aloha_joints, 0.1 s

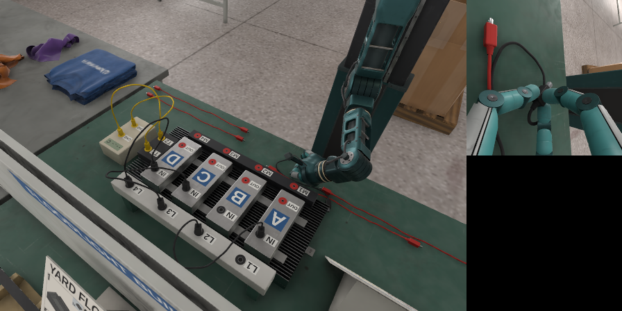R joints -19 -3 86 -41 -95 -155, 255 -57 44, -60 -48 -63, -79 48 39, 10, tips 0 -16 152, 5 3 149, -15 9 152. Torso joints 811. Base. Camera 911 99 769, -56 -37 -74, -57 82 3
[-0.329, -0.052, 1.507, -0.720, -1.664, -2.703, 0.06, 0.000, -0.016, 0.152, 0.005, 0.003, 0.149, -0.015, 0.009, 0.152, 0.811, 0.000, 0.000, 0.000]

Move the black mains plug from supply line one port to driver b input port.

[-0.330, -0.045, 1.509, -0.720, -1.674, -2.709, 0.00, 0.000, -0.011, 0.150, 0.004, 0.003, 0.148, -0.008, 0.004, 0.149, 0.811, 0.000, 0.000, 0.001]
